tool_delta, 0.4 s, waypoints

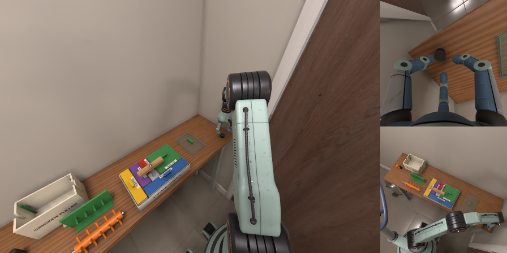R 209 572 639, 0 100 -1, -96 0 27, 43, tips 0 -30 147, 25 14 146, -25 15 147. Base. Head -45 40. Camera 635, 0 65 76, 100 0 0

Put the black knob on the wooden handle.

R498490545500500500501t500499499i500500500m499499499 B500500500
